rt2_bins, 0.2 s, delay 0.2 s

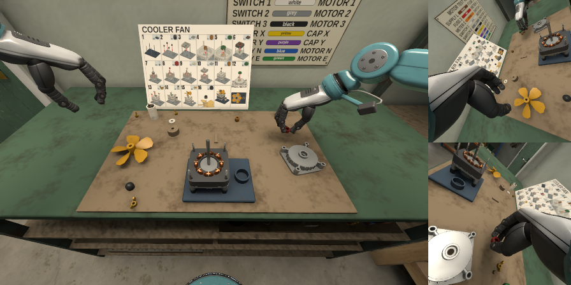R 554 -225 73, 0 0 -100, 34 94 0, 10, tips 15 32 124, 24 55 126, 7 57 125. L 499 285 202, 0 0 -100, -70 71 0, 35, tips 15 -22 124, 24 -72 125, 6 -72 125. Base. Head 0 48. Camera 199 0 399, 67 0 -74, 0 -100 0

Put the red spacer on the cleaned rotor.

0 112 156 143 128 128 128 255 128 129 128 127 127 127 128 128 128 128 128 128 128 128 128 161 128 128 128 128 128 128 128 128 128 128 128 128 128 128
